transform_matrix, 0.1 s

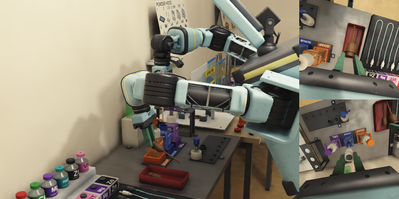R 530 -53 1051, -1 0 -100, 1 100 0, 26. L 488 171 926, -27 0 -96, 0 100 0, 26. Base. Camera -61 1424 1491, 39 -88 -28, -92 -40 -2
right matrix: -1.000 0.005 -0.006 0.530 0.005 1.000 0.005 -0.053 0.006 0.005 -1.000 1.051; gripper: 0.026
left matrix: -0.962 -0.001 -0.274 0.488 0.000 1.000 -0.004 0.171 0.274 -0.004 -0.962 0.926; gripper: 0.026
base: 0.000 0.000 0.000

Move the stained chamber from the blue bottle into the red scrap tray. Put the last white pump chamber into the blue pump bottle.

right matrix: -1.000 0.006 -0.007 0.530 0.006 1.000 0.003 -0.053 0.007 0.003 -1.000 1.044; gripper: 0.021
left matrix: -0.958 -0.001 -0.285 0.488 0.001 1.000 -0.005 0.171 0.285 -0.005 -0.958 0.921; gripper: 0.021
